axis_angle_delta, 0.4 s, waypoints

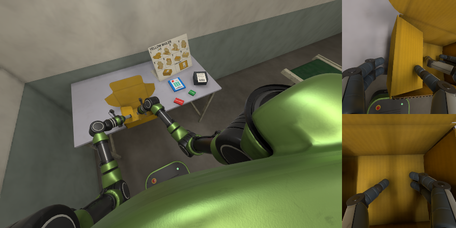R 624 -38 22, 44 -6 -89, 2 -100 8, 43, tips 0 -30 144, 12 30 146, -12 31 146. L 584 118 70, 49 -24 -84, -3 -97 26, 63, tips 0 41 145, 12 -39 147, -12 -39 147. Base. Camera 91 -27 821, 45 -21 -87, -42 -91 0

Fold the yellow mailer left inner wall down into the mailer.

right position: -0.4 -0.2 -1.3; rotation: -0.32 0.94 -0.06 1.0; gripper: 4.3; thumb: 0.0 -0.1 0.1; index: 0.0 0.0 0.0; middle: 0.0 -0.2 0.1
left position: 0.4 -0.1 -0.7; rotation: 0.79 0.61 -0.09 2.5; gripper: 6.2; thumb: 0.0 0.0 0.0; index: 0.0 0.0 0.0; middle: 0.0 0.0 0.0
base: 0.0 0.0 0.0
